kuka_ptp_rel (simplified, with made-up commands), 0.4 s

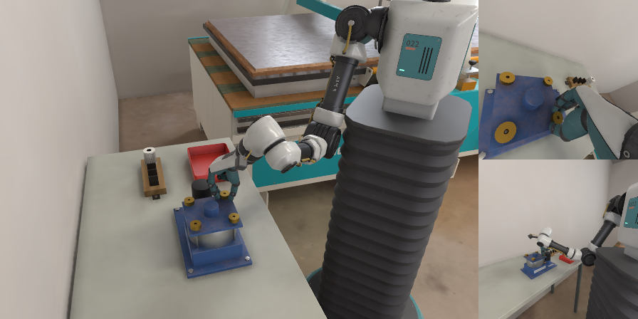R joints 18 3 96 -35 -104 70, 447 -353 140, 1 0 -100, 13 -99 0, 20, tips 14 28 125, 24 61 126, 7 65 126, -9 40 66, -21 39 60. Torso joints 457. Base. Camera 1114 104 754, -72 -44 -53, -52 86 -1

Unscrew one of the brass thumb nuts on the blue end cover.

PTP_REL {A1 -10.53, A2 9.90, A3 15.26, A4 24.04, A5 14.32, A6 -30.56}
GRIP(0.5)
SET_thumb({thumb_x 3.1, thumb_y 25.9, thumb_z -12.9})
SET_index({index_x -1.9, index_y -14.2, index_z -5.0})
SET_middle({middle_x -1.1, middle_y -13.3, middle_z -6.3})
SET_ring({ring_x -0.7, ring_y 0.0, ring_z -4.7})
SET_little({little_x 0.8, little_y 0.0, little_z -3.6})
